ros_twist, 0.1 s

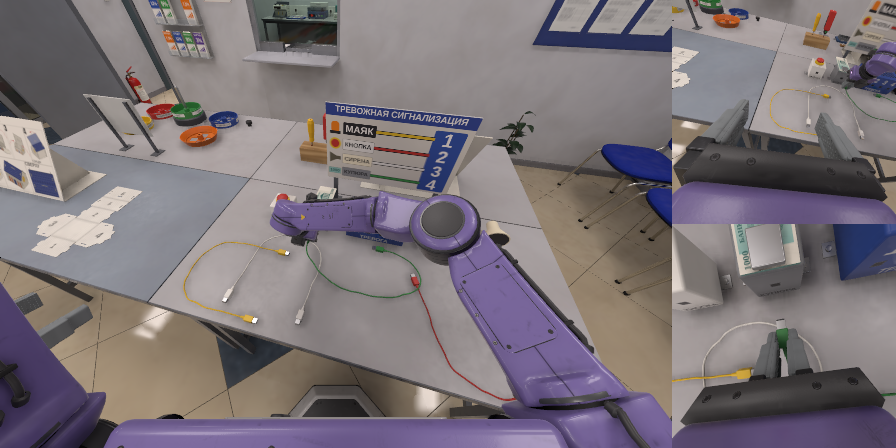R 578 88 880, 42 -11 -90, -25 -97 1, 15. L 268 472 1080, 89 -17 -43, -20 -98 -1, 94. Base. Head 0 49. Camera 129 1 1457, 66 0 -75, 0 -100 0

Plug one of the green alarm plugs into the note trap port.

right_twist: {linear: {x: 0.007, y: -0.003, z: -0.004}, angular: {x: -0.01, y: -0.02, z: -0.05}}
right_gripper: {position: 0.000}
left_twist: {linear: {x: 0.000, y: 0.000, z: 0.000}, angular: {x: 0.00, y: 0.00, z: 0.00}}
left_gripper: {position: 0.094}
cmd_vel: {linear: {x: 0.000, y: 0.000}, angular: {z: 0.00}}
head: {pan: 0.00, tilt: 0.00}
